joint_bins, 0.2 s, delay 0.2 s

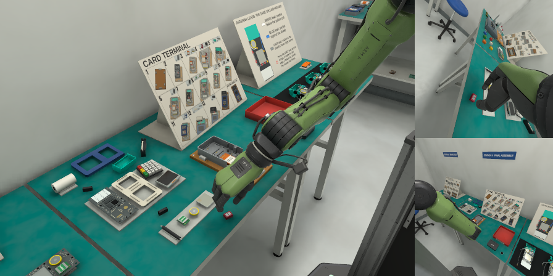R joints -17 26 118 -67 17, 391 -320 869, -3 -25 -97, 99 -12 0, 17, tips 15 24 124, 16 69 125, 6 44 74, -10 40 66. Torso joints 806. Base. Camera 787 66 1443, -53 -63 -57, -76 65 0

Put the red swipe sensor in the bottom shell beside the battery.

128 127 127 129 127 37 128 131 128 128 125 128 128 128 128 128 128 128 128 128 128 128
